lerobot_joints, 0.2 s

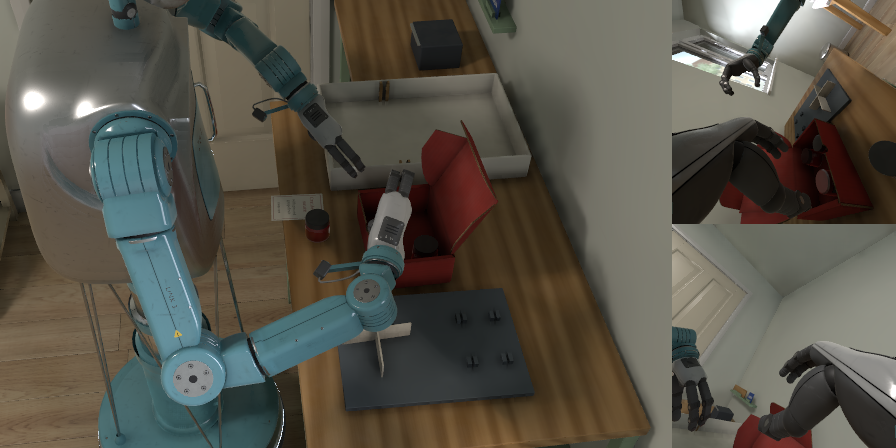R joints 9 31 -4 106 122 -54 -59, 432 -142 1094, 18 88 -45, 41 35 84, 60, tips 15 9 124, 21 84 125, 4 85 125. L joints 32 47 -59 133 21 -50 1, 393 82 977, 49 -4 -87, -32 92 -23, 64, tips 15 -7 125, 21 -86 125, 4 -86 125. Torso joints 390. Base. Camera 205 -1073 2049, 10 68 -73, 99 -13 1
{"right_j1.pos": 9.2, "right_j2.pos": 31.4, "right_j3.pos": -4.1, "right_j4.pos": 105.5, "right_j5.pos": 122.0, "right_j6.pos": -54.2, "right_j7.pos": -58.9, "right_grip.pos": 63, "right_thumb_x.pos": 15.3, "right_thumb_y.pos": 9.2, "right_thumb_z.pos": 124.2, "right_index_x.pos": 21.4, "right_index_y.pos": 84.3, "right_index_z.pos": 125.3, "right_middle_x.pos": 4.3, "right_middle_y.pos": 84.5, "right_middle_z.pos": 125.2, "left_j1.pos": 31.7, "left_j2.pos": 47.4, "left_j3.pos": -59.1, "left_j4.pos": 132.7, "left_j5.pos": 20.8, "left_j6.pos": -49.8, "left_j7.pos": 1.4, "left_grip.pos": 67, "left_thumb_x.pos": 15.4, "left_thumb_y.pos": -6.9, "left_thumb_z.pos": 124.5, "left_index_x.pos": 21.5, "left_index_y.pos": -85.9, "left_index_z.pos": 125.4, "left_middle_x.pos": 3.8, "left_middle_y.pos": -86.2, "left_middle_z.pos": 125.4, "t1.pos": 390.5, "forward.pos": 0.0, "left.pos": 0.0, "turn_left.pos": 0.0}

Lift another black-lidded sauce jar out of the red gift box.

{"right_j1.pos": 9.2, "right_j2.pos": 31.4, "right_j3.pos": -4.1, "right_j4.pos": 105.4, "right_j5.pos": 122.0, "right_j6.pos": -54.3, "right_j7.pos": -59.0, "right_grip.pos": 63, "right_thumb_x.pos": 15.4, "right_thumb_y.pos": 9.0, "right_thumb_z.pos": 124.2, "right_index_x.pos": 21.3, "right_index_y.pos": 84.4, "right_index_z.pos": 125.3, "right_middle_x.pos": 4.2, "right_middle_y.pos": 85.0, "right_middle_z.pos": 125.6, "left_j1.pos": 34.9, "left_j2.pos": 40.5, "left_j3.pos": -59.7, "left_j4.pos": 127.2, "left_j5.pos": 21.4, "left_j6.pos": -57.5, "left_j7.pos": 2.8, "left_grip.pos": 67, "left_thumb_x.pos": 15.5, "left_thumb_y.pos": -6.7, "left_thumb_z.pos": 124.5, "left_index_x.pos": 21.4, "left_index_y.pos": -85.8, "left_index_z.pos": 125.4, "left_middle_x.pos": 3.9, "left_middle_y.pos": -86.3, "left_middle_z.pos": 125.5, "t1.pos": 390.5, "forward.pos": 0.0, "left.pos": -0.1, "turn_left.pos": 0.0}
